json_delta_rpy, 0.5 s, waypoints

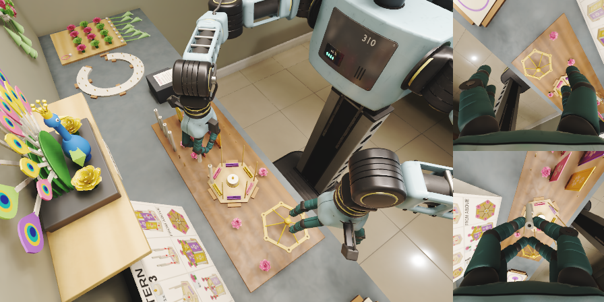R 559 -39 247, 0 0 -100, -93 -38 0, 6, tips 18 -10 130, 19 12 130, -19 6 129, -19 -7 128. L 442 294 249, 0 0 -100, 74 -67 0, 112, tips 19 66 131, 19 -66 131, -19 -66 131, -19 66 131. Base. Camera 709 322 789, -30 -47 -83, -85 53 0

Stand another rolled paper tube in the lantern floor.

{"right": {"position": {"x": -19.6, "y": 92.7, "z": 20.0}, "rotation": {"roll": 0.1, "pitch": 0.1, "yaw": -0.4}, "grip": 0.00, "thumb": {"thumb_x": 0.0, "thumb_y": 6.5, "thumb_z": -3.0}, "index": {"index_x": 0.0, "index_y": -11.0, "index_z": -4.4}, "middle": {"middle_x": 0.0, "middle_y": -5.8, "middle_z": -2.5}, "ring": {"ring_x": 0.0, "ring_y": 5.9, "ring_z": -2.5}}, "left": {"position": {"x": -0.1, "y": -0.4, "z": 0.2}, "rotation": {"roll": 0.2, "pitch": -0.1, "yaw": -0.5}}, "base": {"forward": -0.6, "left": 0.1, "turn_left": 0.0}}
